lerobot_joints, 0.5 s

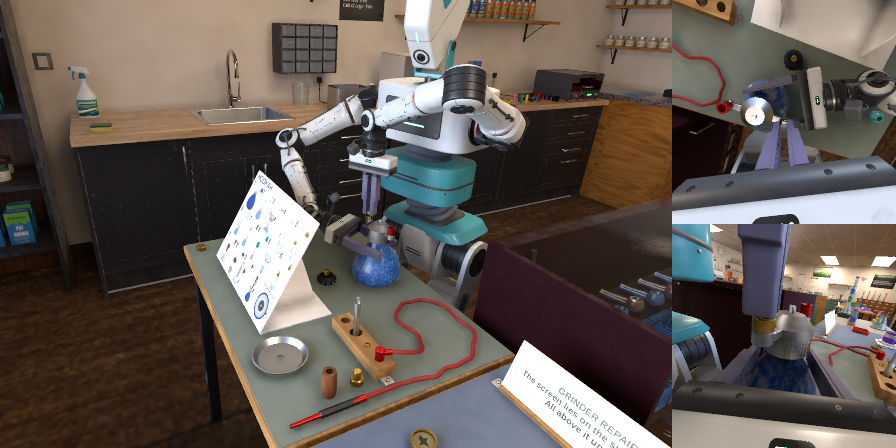R joints 58 36 -106 94 -5 38 -129, 301 75 101, -26 96 -14, 97 26 0, 85. L joints 115 9 -109 119 -73 67 -66, 292 -1 193, -1 1 -100, 21 -98 -1, 11. Torso joints 380. Base. Camera 1171 797 687, -62 -66 -42, -74 67 3
{"right_j1.pos": 58.1, "right_j2.pos": 35.9, "right_j3.pos": -106.2, "right_j4.pos": 94.4, "right_j5.pos": -5.0, "right_j6.pos": 38.3, "right_j7.pos": -129.1, "right_grip.pos": 66, "left_j1.pos": 115.0, "left_j2.pos": 9.3, "left_j3.pos": -108.7, "left_j4.pos": 118.8, "left_j5.pos": -73.3, "left_j6.pos": 66.8, "left_j7.pos": -66.1, "left_grip.pos": 9, "t1.pos": 379.8, "forward.pos": 0.0, "left.pos": 0.0, "turn_left.pos": 0.0}

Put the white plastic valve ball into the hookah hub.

{"right_j1.pos": 58.3, "right_j2.pos": 35.6, "right_j3.pos": -106.5, "right_j4.pos": 93.9, "right_j5.pos": -5.2, "right_j6.pos": 38.5, "right_j7.pos": -128.9, "right_grip.pos": 63, "left_j1.pos": 114.7, "left_j2.pos": 9.5, "left_j3.pos": -109.1, "left_j4.pos": 119.1, "left_j5.pos": -74.0, "left_j6.pos": 66.3, "left_j7.pos": -65.9, "left_grip.pos": 19, "t1.pos": 379.6, "forward.pos": -0.1, "left.pos": 0.0, "turn_left.pos": 0.0}
